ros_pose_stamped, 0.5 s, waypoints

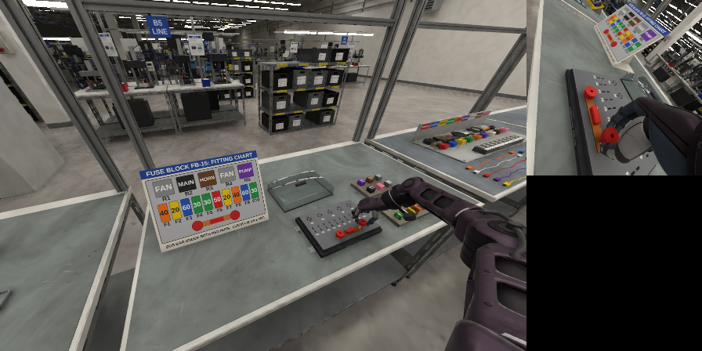R 464 -492 76, -4 0 -100, 68 73 -3, 20, tips 13 22 105, 19 54 105, 5 55 105, -8 36 47, -18 35 43. Base. Head -14 35. Camera 136 -26 598, 79 -20 -58, -25 -97 0
pose: {position: {x: 0.4639, y: -0.4917, z: 0.0764}, orientation: {x: -0.366, y: -0.931, z: 0.008, w: 0.016}}
gripper: {position: 0.0196}
thumb: {thumb_x: 0.0127, thumb_y: 0.0220, thumb_z: 0.1047}
index: {index_x: 0.0193, index_y: 0.0537, index_z: 0.1052}
middle: {middle_x: 0.0048, middle_y: 0.0547, middle_z: 0.1047}
ring: {ring_x: -0.0082, ring_y: 0.0356, ring_z: 0.0468}
little: {little_x: -0.0180, little_y: 0.0348, little_z: 0.0428}
base: {forward: 0.0000, left: 0.0000, turn_left: 0.000}
head: {pan: -0.251, tilt: 0.619}

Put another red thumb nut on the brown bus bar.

pose: {position: {x: 0.4646, y: -0.4931, z: 0.0706}, orientation: {x: -0.364, y: -0.931, z: 0.010, w: 0.016}}
gripper: {position: 0.0048}
thumb: {thumb_x: 0.0151, thumb_y: 0.0415, thumb_z: 0.0989}
index: {index_x: 0.0176, index_y: 0.0417, index_z: 0.1011}
middle: {middle_x: 0.0048, middle_y: 0.0480, middle_z: 0.1020}
ring: {ring_x: -0.0084, ring_y: 0.0353, ring_z: 0.0471}
little: {little_x: -0.0174, little_y: 0.0341, little_z: 0.0435}
base: {forward: 0.0001, left: 0.0000, turn_left: 0.000}
head: {pan: -0.253, tilt: 0.619}
